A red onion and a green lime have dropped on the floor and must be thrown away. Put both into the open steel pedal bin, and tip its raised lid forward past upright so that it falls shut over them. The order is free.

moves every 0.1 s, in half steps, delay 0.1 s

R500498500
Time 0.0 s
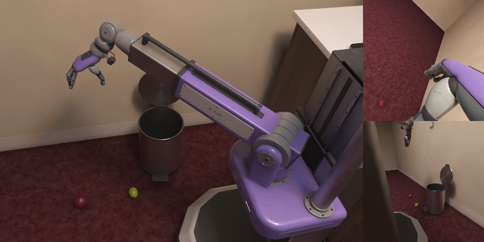C546 R432709493500600500403500476093t515490622i521603619m504605623r487605619l472601598e479664490

R501500498
R501506498e501506498
R503512499e502514501
R502520501e500522500
R500526500e502526501
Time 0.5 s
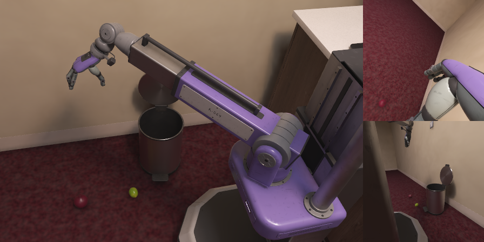C546 R432711493500600500403500476093t515490622i521603619m504605623r487605619l472601598e479666490

R500534500e500534500
R501538498e500540500
R503546499e500548500
R501550498e502550501
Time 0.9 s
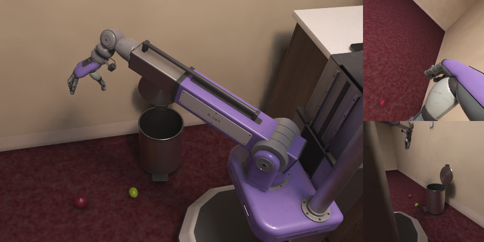C546 R432718493500600500403500476093t515490622i521603619m504605623r487605619l472601598e479674490

R500546500e500548500
R500548500e500548500
R500540500e500542500
R500542500e500544500
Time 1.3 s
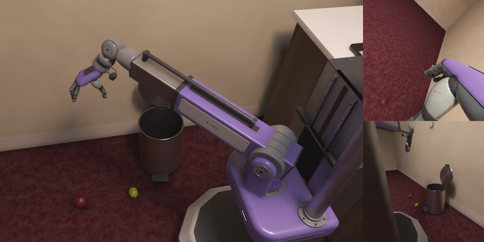C546 R432728493500600500403500476093t515490622i521603619m504605623r487605619l472601598e479684490

R501546498e500548500
R503544499e501546498
R503542499e501544498
R502544501e500546500
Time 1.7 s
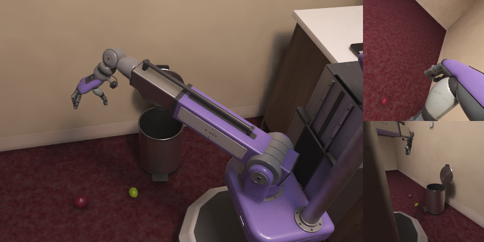C546 R432737493500600500403500476093t515490622i521603619m504605623r487605619l472601598e479693490

R500548500e500548500
R500544500e500546500
R500544500e500546500
R501546498e500548500
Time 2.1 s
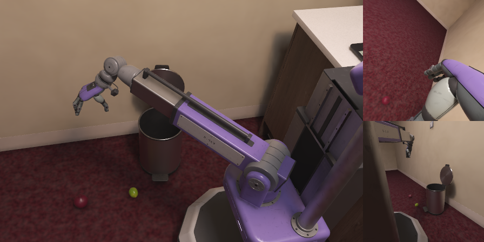C546 R432747493500600500403500476093t515490622i521603619m504605623r487605619l472601598e479702490

R501542498e500544500
R500540500e500542500
R500540500e500542500
R502544501e500546500
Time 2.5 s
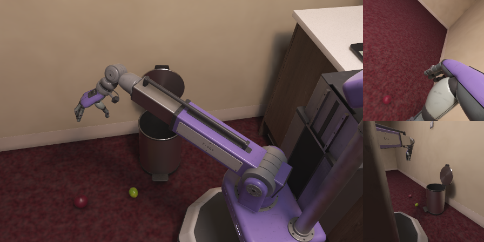C546 R431756493500600500403500476093t515490622i521603619m504605623r487605619l472601598e479711490

R503548499e502550501
R500548500e500548500
R500544500e500544500
R500536500e500538500
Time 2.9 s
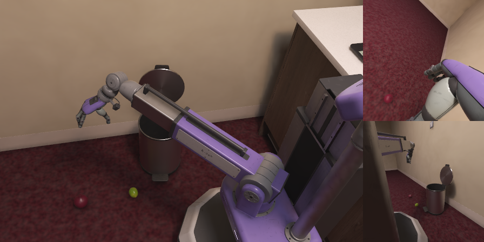C546 R432765493500600500403500476093t515490622i521603619m504605623r487605619l472601598e479720490

R501540498e501542498
R501546498e500548500
R500542500e500544500
R502540501e500542500
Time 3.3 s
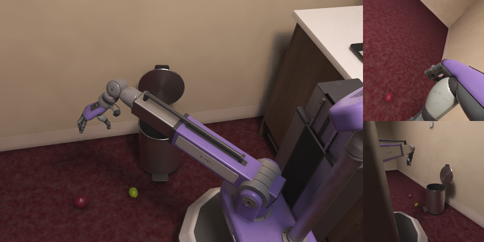C546 R432774493500600500403500476093t515490622i521603619m504605623r487605619l472601598e479729490

R502540501e500542500
R501540498e500542500
R500538500e499538497
R500536500e500538500
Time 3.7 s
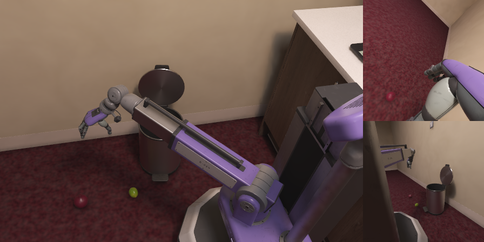C546 R432782493500600500403500476093t515490622i521603619m504605623r487605619l472601598e479737490

R500540500e500544500
R501548498e500550500
R501544498e501546498
R500542500e500544500
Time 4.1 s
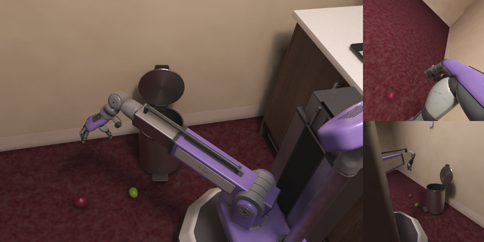C546 R432791493500600500403500476093t515490622i521603619m504605623r487605619l472601598e479746490

R500544500e500546500
R502548501e500550500
R503546499e501548498
R500544500e500546500
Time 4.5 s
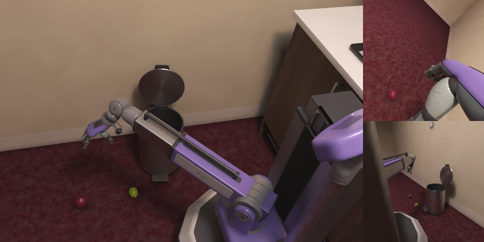C546 R432800493500600500403500476093t515490622i521603619m504605623r487605619l472601598e479755490

R500538500e500542500
R500530500e500532500
R501522498e502524501
R500516500e502516501
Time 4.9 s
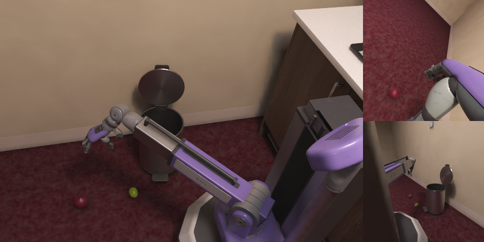C546 R432807493500600500403500476093t515490622i521603619m504605623r487605619l472601598e479762490

R500510500
hold
hold
hold
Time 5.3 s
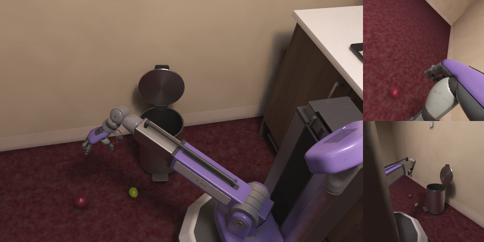C546 R432809493500600500403500476093t515490622i521603619m504605623r487605619l472601598e479763490

R490526497500504500500
R477556496500510500500
R464582494500514500500
R458590493500516500500
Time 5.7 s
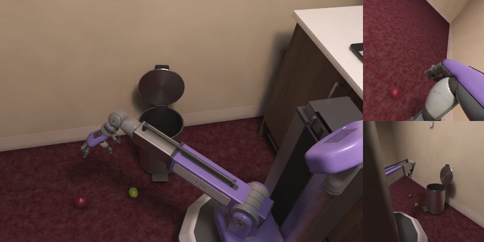C546 R428818492500600500402500481093t515490622i521603619m504605623r487605619l472601598e475771489

R455598491500518500500
R455602491502518501500
R455600491502516501500
R455602491502516501500
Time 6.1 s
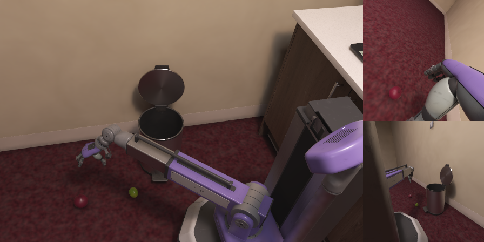C546 R419838490501600500400501493093t515490622i521603619m504605623r487605619l472602598e468788485

R455600491500516500500
R456602492502516501500
R456600492502516501500
R456602492501516503500
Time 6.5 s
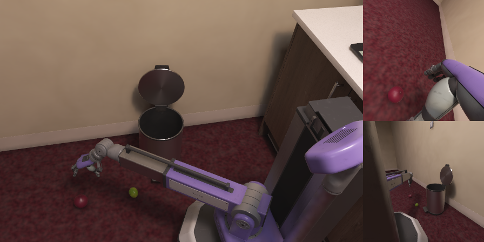C546 R410859489501600500400501504093t515490622i521603619m504605623r487605619l472602598e460805481

R456602492501516503500
R455602491501516503500
R456600492502514501500
R461598492502512501500
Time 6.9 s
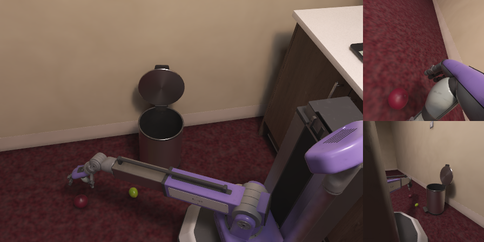C546 R401879487501600500401501514093t515490622i521603619m504605623r487605619l472602598e451823478

R472588493502510501500
R483574497
R494546499499504502500
hold
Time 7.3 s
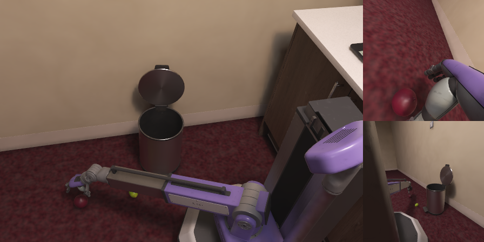C546 R397895486500600500402500519093t515490622i521603619m504605623r487605619l472602598e447837476

hold
hold
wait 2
R500496500
hold
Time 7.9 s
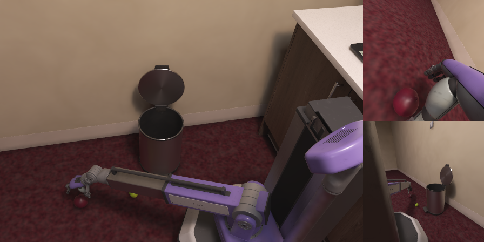C546 R397895486500600500402500520093t515490622i521603619m504605623r487605619l472602598e447837476

R500496500
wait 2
R500538500t500503500i500497501m500497500r500497500l500498501
R500576500t500505500i500496501m500495500r500495500l500497502
R500596500t500505500i500496501m500495500r500495500
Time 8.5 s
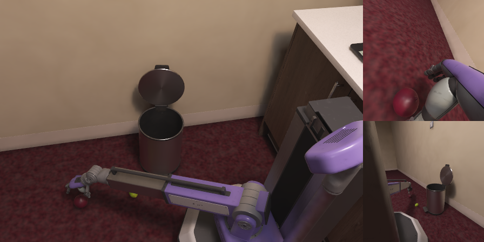C546 R397899486500600500402500520093t515492622i521602620m504603623r488604620l472600599e447843476

R500586500t500505500m500495500r500496500
R500568500500498500500t500505500m500495500r500496500l500497501
R500546500t500505500m500495500r500496500l500497502
R500522500t500505500i500499501m500495500r500496500l500498501
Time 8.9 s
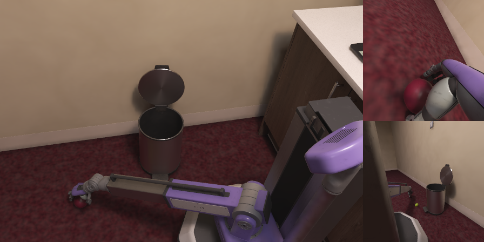C546 R397915486500600500402500519085t515498622i521599620m504597623r488597620l472597601e446856477

R500506500t500505500i500496501m500495500r500496500l500501500
Rt500504500i500501500m500495500r500496500l500498501
Rt500503500i500499500m500495500r500496500l501496502
Rt500503500m500495500r500496500
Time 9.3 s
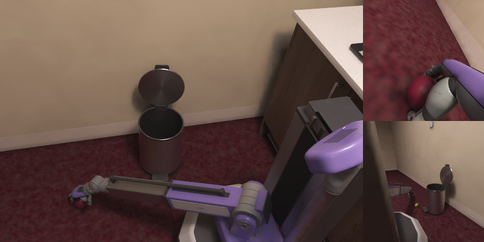C546 R397917486500600500402500519076t515504622i521598621m504591623r488592620l472595602e446857477

Rt500503500m500495500r500496500l500496502
Rt500501500m500495500r500496500l500496502
Rt500497500i500497501m499500500r500496500l500496501
Ri500494502m500501500r500496500l500496501
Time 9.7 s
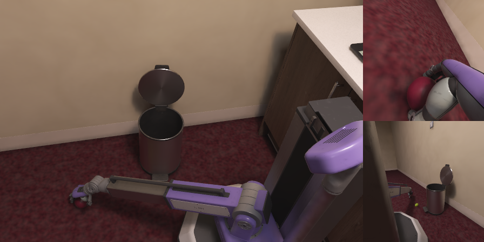C546 R397917486500600500402500519072t515505622i521596621m504587623r488587620l472590604e446857477

Ri500491502r500496500
Ri500489501r500496500l500501500
Ri500497500r500495500
R501498498t500504500i500499500m500499500r499500500l501500500
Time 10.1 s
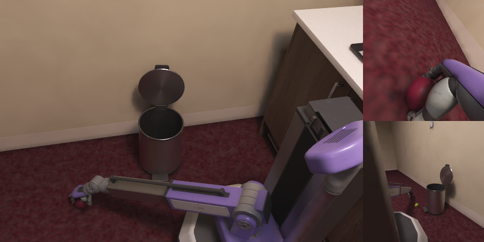C546 R397917486500600500402500519070t515502622i521586623m504588623r488582620l472588605e446857477

R501498498502502501500t500513500i500496501m500496500r500501500l500496501
Rt501523498i499489501m500492499r500501500l500495501
Rt501524497i499487500m500492499r500499500
R502488501t501524497i499486500m500491499r500498500l500498501
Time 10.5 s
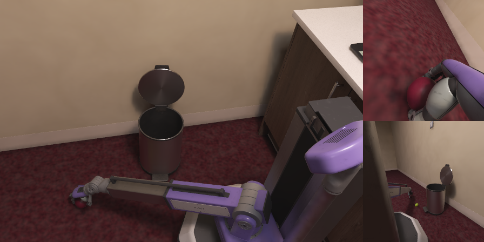C546 R397917486500600501402500520065t515507622i521586623m504587623r487583620l472584606e446857476

R503470502r500496500l500498501
R509446505
R517428511499500497500
R528418520
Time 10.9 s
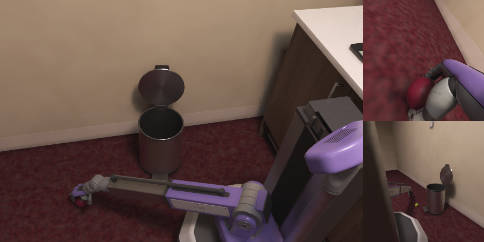C546 R398911487500600501402500520064t516507623i521585623m504586623r487581620l472582606e448849477

R537412528499500497500
R544416531499500497500
R544424531
R536446527499500497500
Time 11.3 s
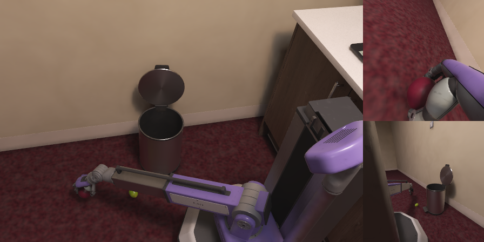C546 R405895492502600500402502520064t516507623i521585623m504586623r487581620l472581606e455835481

R519470515t499523496r501496499
hold
hold
hold
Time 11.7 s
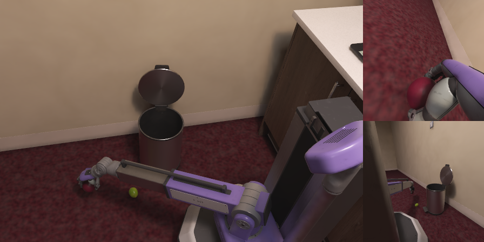C546 R409890495503600500402503519064t516507623i521585623m504586623r487581619l472581607e457832483

R521468516499498497500
R544438531500498496500
R560416545500498496500
R564414545498498495500
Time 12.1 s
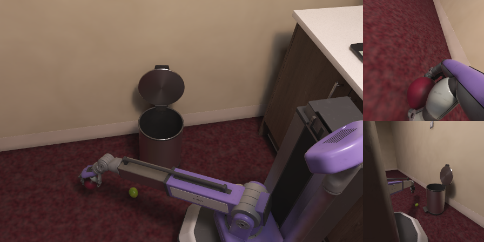C546 R414882499505600500402505519064t516507623i521585623m504586623r487581619l472581607e463823487

R567410549498498495500t498523496i500487500r500497500
R568410547498498495500
R566410546498500495500
R566408546499500493500
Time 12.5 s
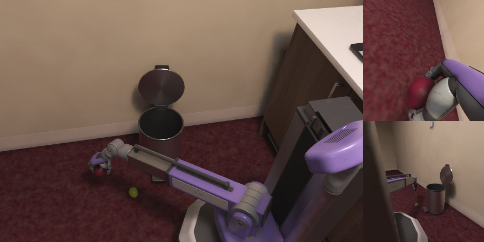C546 R428865508507600499402508517064t515507623i521585623m504587623r487582619l472581607e474807495

R565408548499500493500
R565408548499498493500
R567410549
R569412550498500495500
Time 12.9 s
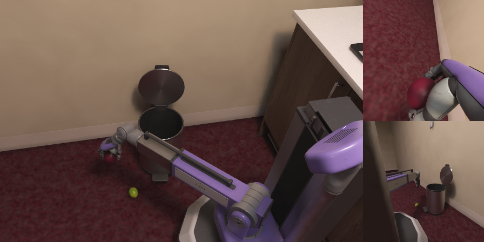C546 R441847518511599498402511517064t515507623i521585623m504587623r487582619l472581607e484792503

R572416551498500495500
R574420552499500493500
R577426554499500493500
R580430558
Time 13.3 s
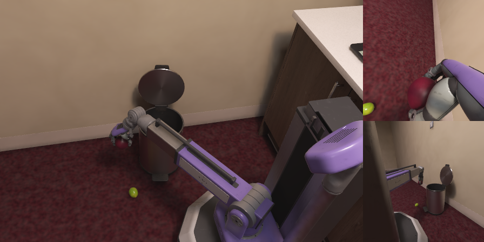C546 R455831528515599498403515517064t515507623i521585623m504587623r487582619l472581607e495778512

R583438560498502495500
R589448563499502493500
R591464567499500490500
R592482569499498490500
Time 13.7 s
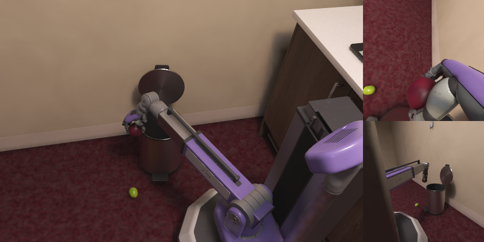C546 R472820540518598497403518518064t515507623i521585623m504587623r487582619l472581607e508769523

R589508570499498490500
R583534569499496490500
R571562562498496487500
R561582555498494487500
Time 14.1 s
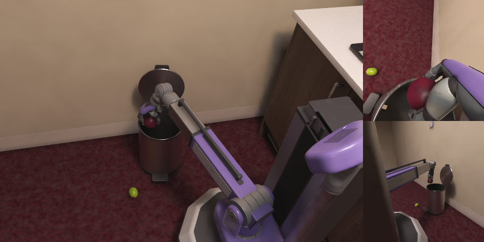C546 R489824554524597496404524515064t515507623i521585623m504587623r487582619l472581607e519773536

R546596544500494488500
R537602537501494489500
R527606529500496491500
R521604521501496494500
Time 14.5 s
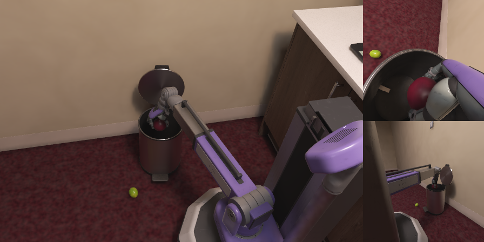C546 R499843563532595496406532511064t515507623i521585623m504587623r487582619l472581607e522790544

R512590511
R506574506501498498500
R502542501
R500514500t501523496i499488500m501491499r501496500
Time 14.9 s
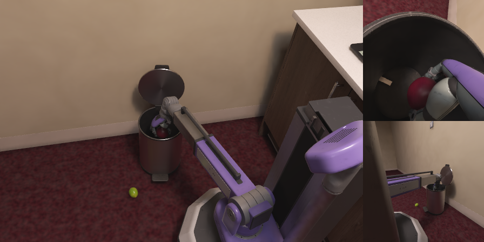C546 R501861565534594496407534510064t515507623i521585623m504587623r487582619l472581607e523803546

hold
hold
R500500500t500512499i499494500m500495500r500498500
R500502500t499500500i500499500m499500500r499500500
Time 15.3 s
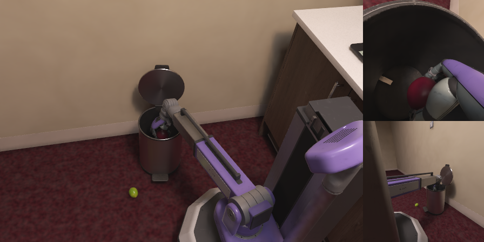C546 R501862565534594497407534510064t515507623i521585623m504587623r487582620l472581607e523803546

Rt499499500i500501500m500501500r500501500l500501500
R498494499r500501500
R499464497t499500500m500501500r500501500l500502500
R500430496501500503500t500499500i500501500m500501500r500502500
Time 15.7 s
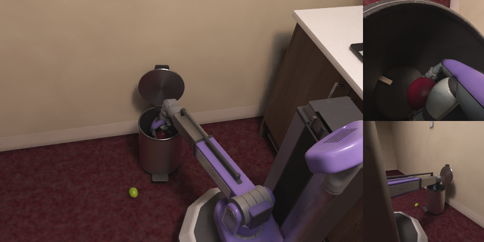C546 R501862565534594497407534510068t515505623i521587623m504589623r487583620l472582606e523802546

R500400491501502507500t500495499i500504499m500504499r500505500l500505499
R499390481500502512500t500493499i500508499m500507500r501512500l500510497
R496386470503502515500t500492499i500510498m500510500r501513500l501510496
R492390457503502520500t500495500i500507499m500506501l500508497
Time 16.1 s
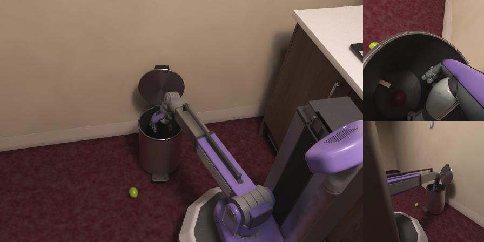C546 R501843562529596497405529511079t515500622i521593622m504595623r487592620l472590604e526785542

R484402438502502522500t500498500m500502500l500506497
R474420424500500521500
R462448408502496517500r500501500
R452476400501494514500
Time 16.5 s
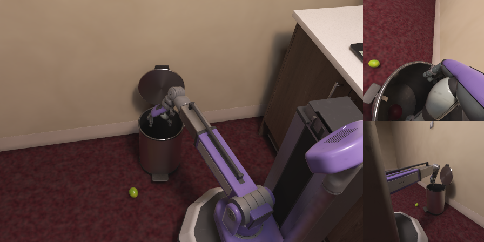C546 R496825550515599499402515512087t515496622i521598621m504598623r488598620l472597601e529774527

R449510398500494512500
R449536406500494509500
R452562418499494506500
R456580430499492506500
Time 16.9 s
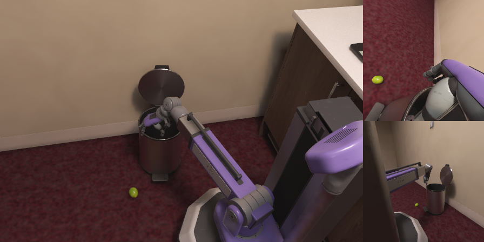C546 R486828531508600500401508508087t515496622i521598621m504598623r488599620l472597601e524780511

R461594442500492504500
R465600451500494504500
R469604457500494504500
R469606460500494504500
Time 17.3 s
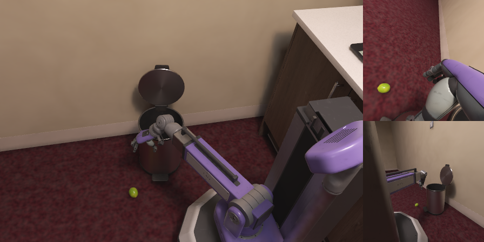C546 R479847520505600500400505503087t515496622i521598621m504598623r488599620l472597601e520797503

R470606463500494504500
R469606465500494504500
R468606464500494504500
R468604464500494504500
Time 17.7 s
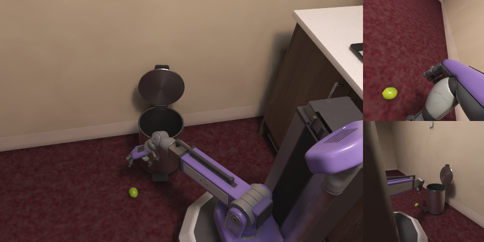C546 R472869512503600500400503499087t515496622i521598621m504598623r488599620l472597601e515815498

R471604466500492504500
R475606470
R482596479501496503500
R489582487
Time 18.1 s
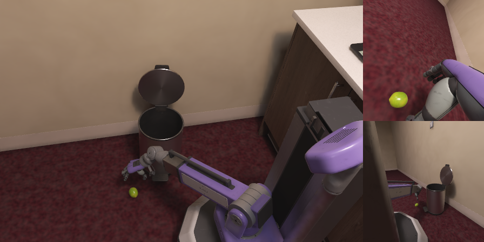C546 R467890506501600500400501494087t515496622i521598621m504598623r488599620l472597601e511833495

R496548495
R499518497
hold
hold
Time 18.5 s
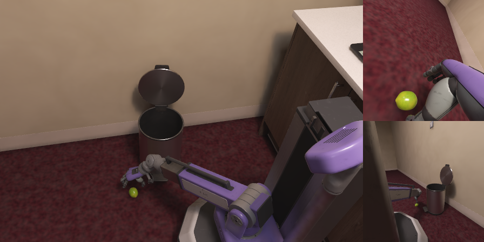C546 R466899504500600500400500494087t515496622i521598621m504598623r488599620l472597601e510838494

hold
R500530500500498500500t500503500i500497501m500497500r500497500l500498501
R500562500t500504500i500495501m500495500r500496500l500496502
R500578500t500505500r500496500
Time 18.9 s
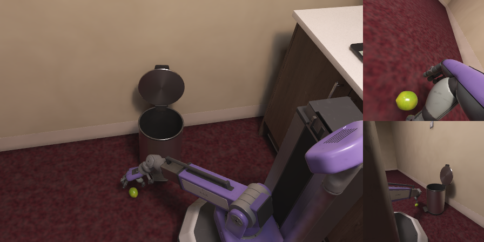C546 R466902504500600500400500493084t515498622i521596621m504597623r488597620l472596601e510843495

R500570500t500505500i500497501m500495500r500496500l500496502
R500554500t500504500i500497501m500495500r500496500l500496502
R500538500t500504500i500494501m500495500r500496500l500496502
R500520500t500503500i500496501m500495500r500496500l500496501
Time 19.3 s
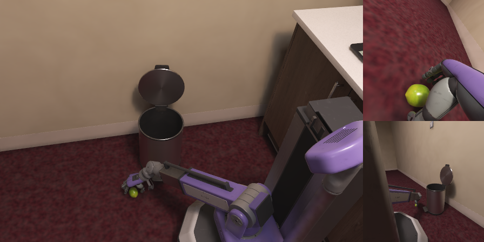C546 R466916504500600500400500493073t515503622i521591622m504590623r488592620l472591604e509854496

R500506500t500503500i500495500m500495500r500496500l500496501
Rt500503500i500495500m500495500r500496500
Rt500503500m500495500r500496500l500501500
Rt500503500i500494500m500495500r500496500
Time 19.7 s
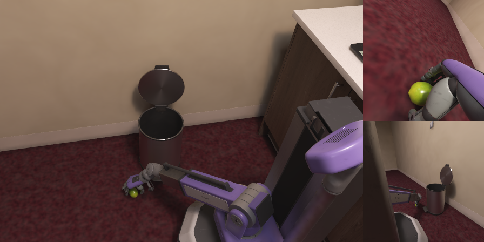C546 R466917504500600500400500493062t515507622i521584623m504584623r488587620l472587605e509854496

Rt500504500i500494500m500495500r500496500l500501500
Rt500504500i500494500m500495500r500496500l500497501
Rt500504500i500495500m500495500r500496500l500496501
Rt500504500i500495500m500495500r500495500l500496501
